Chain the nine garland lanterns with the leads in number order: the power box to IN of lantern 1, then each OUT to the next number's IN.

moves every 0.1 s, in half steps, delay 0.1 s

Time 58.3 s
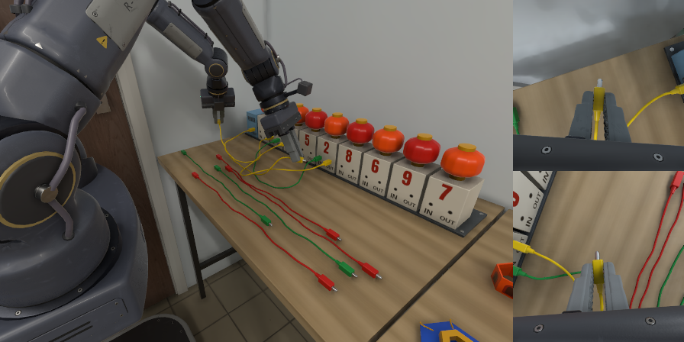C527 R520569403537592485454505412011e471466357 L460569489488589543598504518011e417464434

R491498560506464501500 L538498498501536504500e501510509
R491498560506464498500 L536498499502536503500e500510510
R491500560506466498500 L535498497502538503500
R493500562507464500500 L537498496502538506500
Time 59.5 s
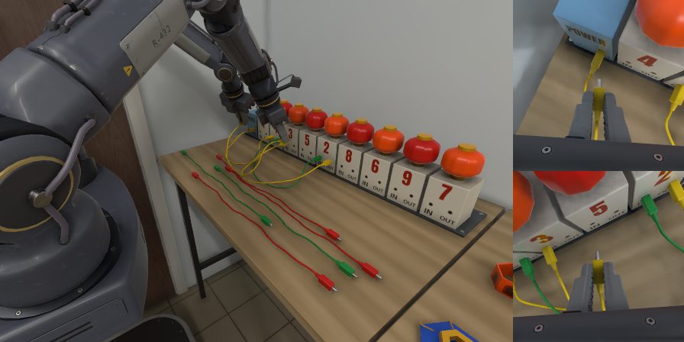C527 R516573444533591526531516406011e478480364 L484573490516589543577516439011e418471441

R505542541506464498500 L530544503501536504500
R505536528507466500500 L522538504502536503500
R506526515507474500500 L514528502502530503500
R505516507504482499500 L508514501501518502500
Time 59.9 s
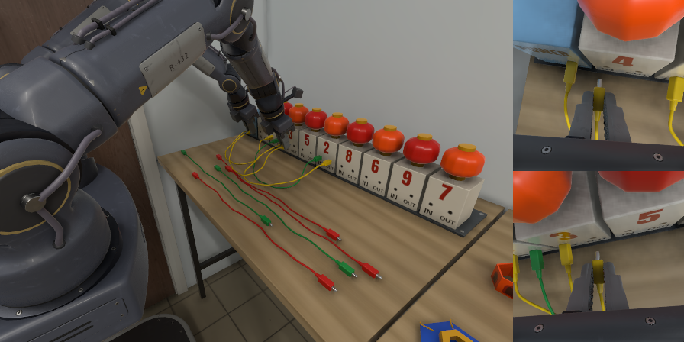C527 R517581451526589537552519417011e485488364 L489582491524589540560519422011e420478445

R503506500502490499500 L503504500500510500500
R499500498
hold
hold
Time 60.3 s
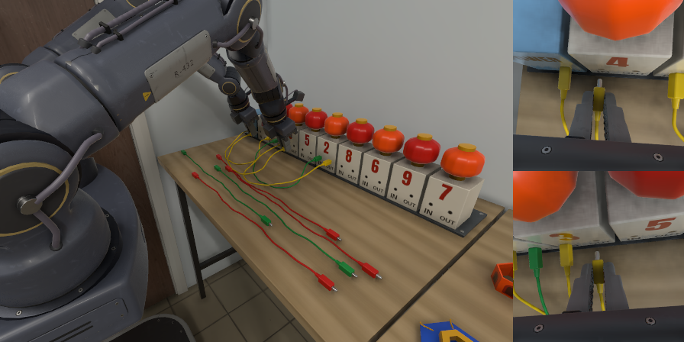C527 R518582452525589539556519419011e486489364 L490583491525589538556519419011e419479447

hold
hold
L502498496
L501498494
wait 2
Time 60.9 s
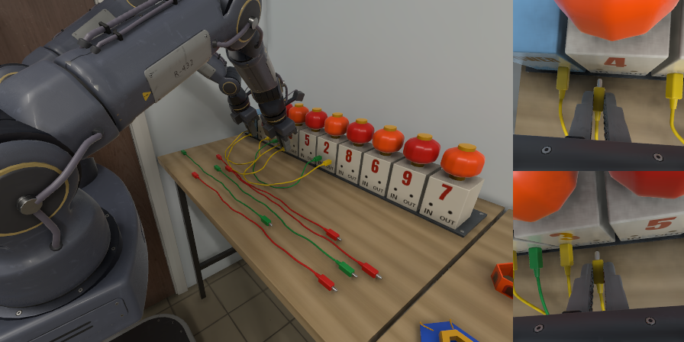C527 R518582452525589538556519419011e486489364 L490583491525589538556519419011e419479446

hold
R507498503 L506498505500500503500
R515498507498498501500 L513498511498500504500
R516500506 L513498511
R515498504 L511498509
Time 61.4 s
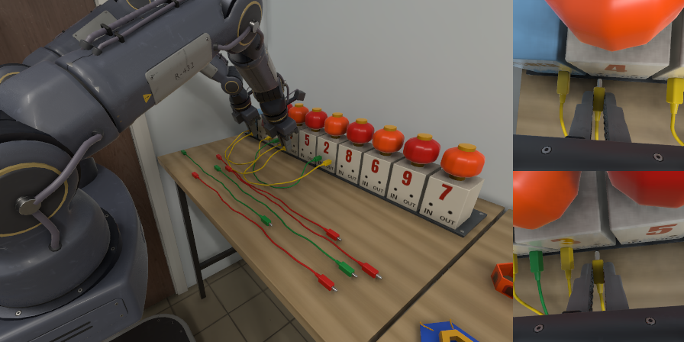C527 R519582453525589538556519419011e487491364 L491583492524590538556519419011e420481447

R513496505 L515496507
R517496507 L519496509
R524496510502502499500 L521498512
R526496509 L521496512
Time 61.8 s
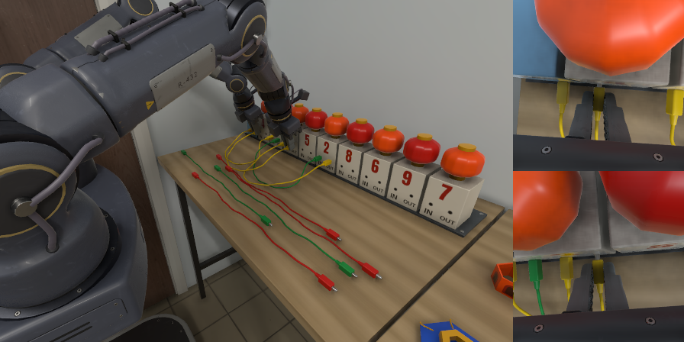C527 R521582454523590537557519420011e488495365 L494583494523590537556519419011e421484448

R522496507 L518496512
hold
hold
R506496498 L505498504
